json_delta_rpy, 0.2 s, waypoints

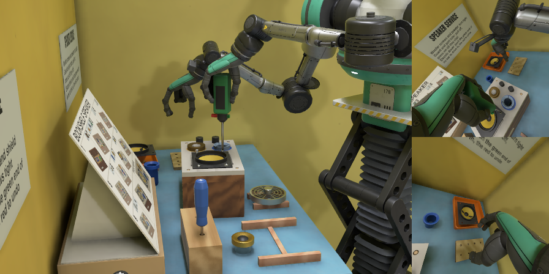R 365 -501 196, 1 0 -100, 56 -83 1, 60, tips 15 9 124, 24 84 125, 6 84 125, -10 40 66, -21 39 60. L 369 -251 291, -2 -5 -100, -59 81 -3, 36, tips 17 -21 124, 22 -72 126, 5 -71 125, -12 -67 121, -28 -66 109. Base. Camera 1107 858 593, -50 -81 -30, -85 53 -2

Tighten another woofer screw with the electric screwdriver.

{"right": {"position": {"x": 0.8, "y": -0.4, "z": -0.6}, "rotation": {"roll": 0.0, "pitch": 0.1, "yaw": 0.0}, "grip": 0.63, "thumb": {"thumb_x": 0.1, "thumb_y": -0.3, "thumb_z": 0.0}, "index": {"index_x": 0.5, "index_y": -0.4, "index_z": 0.0}, "middle": {"middle_x": 0.2, "middle_y": -0.5, "middle_z": 0.0}, "ring": {"ring_x": 0.0, "ring_y": 0.0, "ring_z": 0.4}, "little": {"little_x": 0.8, "little_y": 0.0, "little_z": -0.7}}, "left": {"position": {"x": -0.1, "y": 0.9, "z": -7.2}, "rotation": {"roll": 0.3, "pitch": 0.0, "yaw": 0.0}, "grip": 0.22, "thumb": {"thumb_x": -0.2, "thumb_y": -38.0, "thumb_z": -14.0}, "index": {"index_x": -1.2, "index_y": 21.3, "index_z": -6.1}, "middle": {"middle_x": -0.6, "middle_y": 10.6, "middle_z": -3.4}, "ring": {"ring_x": 0.7, "ring_y": 6.1, "ring_z": -1.7}, "little": {"little_x": 0.1, "little_y": 0.1, "little_z": 0.0}}, "base": {"forward": 0.0, "left": -0.1, "turn_left": 0.0}}
